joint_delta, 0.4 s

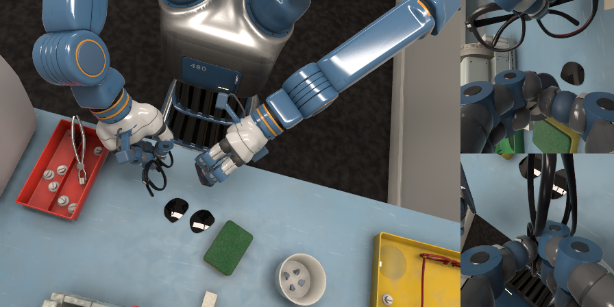R joints -21 37 -17 82 23 55 61, 566 -36 141, 14 48 -86, 42 -82 -39, 0, tips 0 -11 115, 15 7 119, -15 9 120. L joints 43 36 57 113 -49 7 18, 562 67 146, 59 -60 -54, -65 3 -76, 1, tips 0 12 107, 15 -6 110, -16 -17 109. Torso joints 141. Camera 774 71 719, -39 5 -92, -22 96 14

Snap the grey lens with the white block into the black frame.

R500499500500500501500501t500511492i500492495m499487492 L594784774393471726141499t500498498i500500500m501503498
